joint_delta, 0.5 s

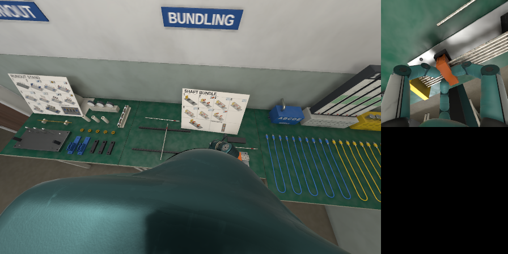R joints 26 -7 106 34 -84 115, 356 -71 830, -4 -2 -100, -76 -65 4, 23, tips 0 -18 135, 21 12 136, -15 9 135. Torso joints 764. Base. Camera 92 17 1640, 46 13 -88, 27 -96 0

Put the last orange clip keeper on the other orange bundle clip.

R500500500500500500521t500488501i505503500m489506501 B500500500
